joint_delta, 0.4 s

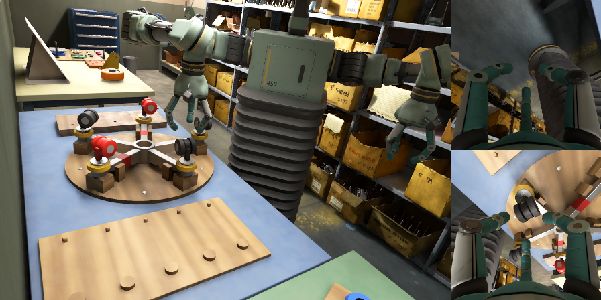R joints 101 44 -92 110 -118 118 -50, 447 -217 204, -8 -3 -100, -24 -97 5, 62, tips 0 -39 146, 33 21 146, -35 20 147. L joints 116 73 -103 125 -116 117 -39, 364 357 220, 0 0 -100, 61 -79 0, 52, tips 0 34 147, 29 -17 147, -30 -17 147. Torso joints 349. Base. Camera 1223 77 523, -88 -20 -42, -28 95 12

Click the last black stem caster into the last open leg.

R526496506503514522498523t500486501i513506500m489506500 L500500500500500500500499t500500500i500500500m500500500 B500500500
